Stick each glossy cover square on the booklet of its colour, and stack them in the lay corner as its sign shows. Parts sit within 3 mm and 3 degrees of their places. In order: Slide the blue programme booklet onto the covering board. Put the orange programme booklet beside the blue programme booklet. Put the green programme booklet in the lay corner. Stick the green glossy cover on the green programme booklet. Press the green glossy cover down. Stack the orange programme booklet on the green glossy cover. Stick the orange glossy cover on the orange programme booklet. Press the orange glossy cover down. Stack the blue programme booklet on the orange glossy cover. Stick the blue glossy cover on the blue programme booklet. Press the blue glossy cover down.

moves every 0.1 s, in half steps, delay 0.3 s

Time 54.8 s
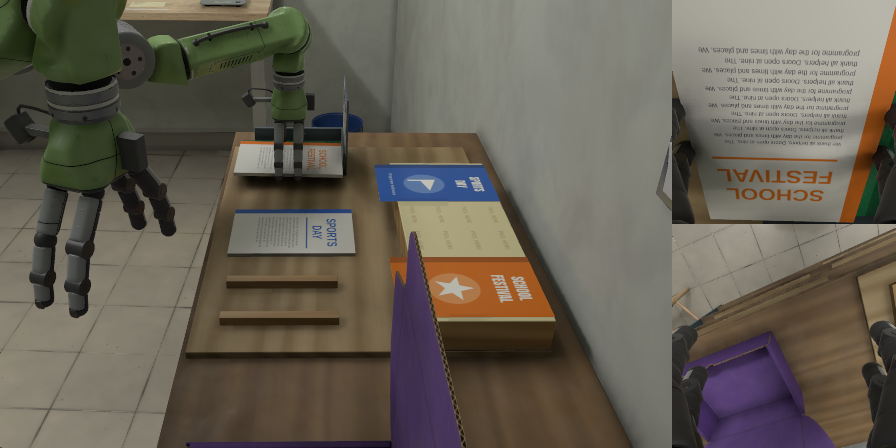C530 R445595395500600500534500594126t518426647i518574647m482574647r482426647e373557407 L478651574499600500498500600126t519580643i518420643m482420643r482581642e410588537

Lt500502499i500499499m500499499r500502499
Lt500502498i500498498m500498498r500502498
Lt500503498i500497498m500497498r500503498
Lt500505497i500495496m500495497r500506496
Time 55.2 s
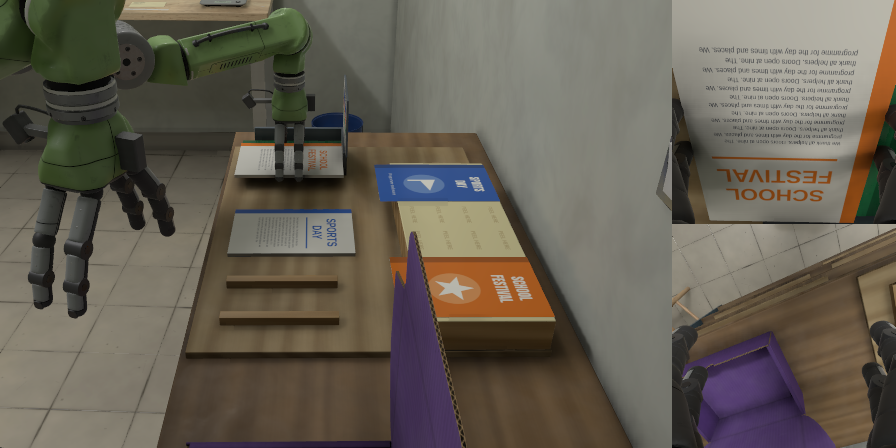C530 R445595395500600500534500594126t518426647i518574647m482574647r482426647e373557407 L478651573499600500498500600126t518582642i518419643m482419643r482582642e410588537

Lr500506496
Lt500502499i500497498r500504497
Lr500500501
L498494498504500499500
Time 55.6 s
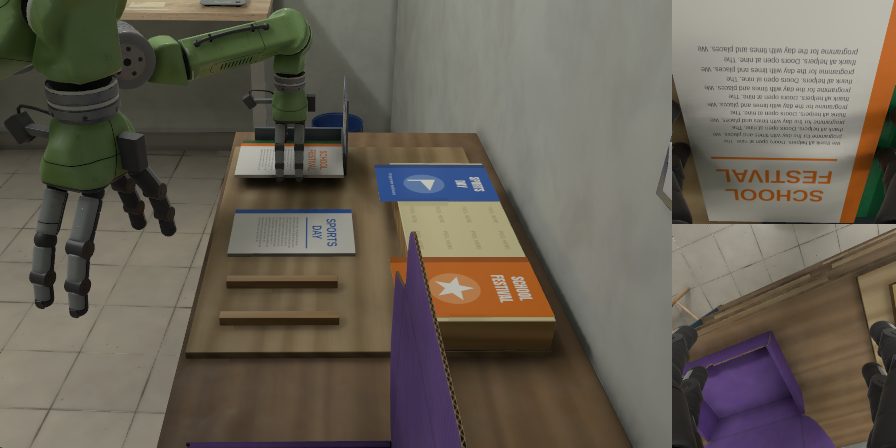C530 R445595395500600500534500594126t518426647i518574647m482574647r482426647e373557407 L478652574499600500498500600126t519586639i518415640m482415640r482586639e410588537

L498488498512500500500
L496482497522500501500
L496478497528500500500r500499500
L497480506526500500500
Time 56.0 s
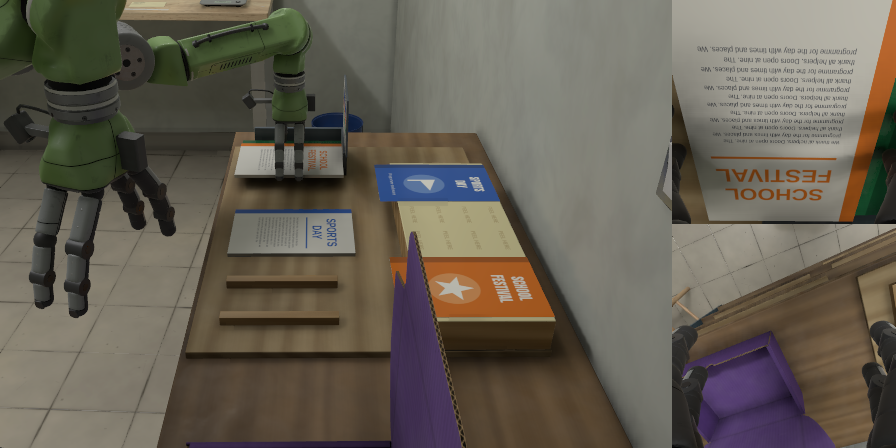C530 R445595395500600500534500594126t518426647i518574647m482574647r482426647e373557407 L478651574500600502498498600126t519587639i518413639m482414639r482588638e410588537

L497488522516500500500
L497496532
L497500536502500500500
L495498530
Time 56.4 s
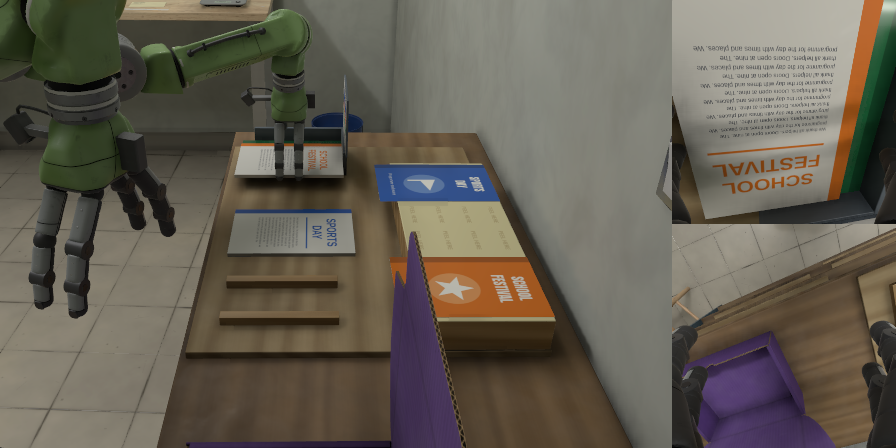C530 R445595395500600500534500594126t518426647i518574647m482574647r482426647e373557407 L478647575499598519498481598126t519587639i518413639m482413639r482587639e408591531

L497498520
L497498510
hold
hold
